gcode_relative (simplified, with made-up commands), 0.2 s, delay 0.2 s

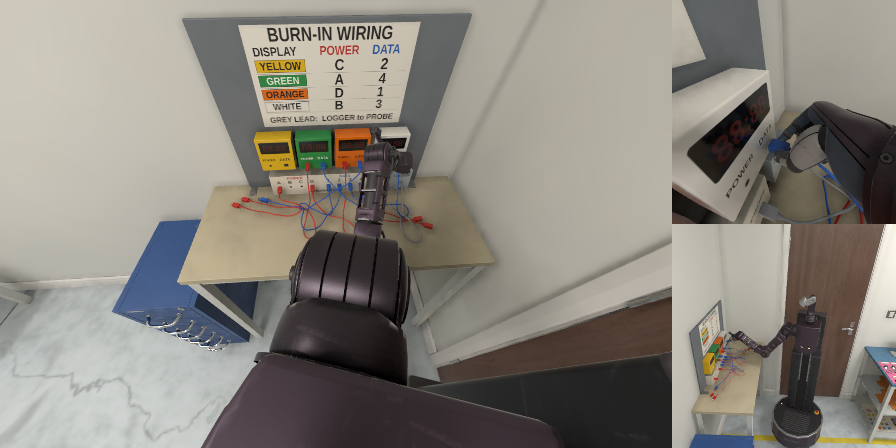R -5 -724 145, 16 -65 -74, -96 -27 3, 3, tips 9 30 103, 13 52 106, 6 38 53, -9 36 47, -18 35 43. Base. Head -78 52. Camera 62 -72 610, 13 -60 -79, -98 -21 0

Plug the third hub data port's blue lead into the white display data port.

G91 G1 X0.6 Y-1.3 Z-0.6 A0.0 B0.0 C0.0 S0.0
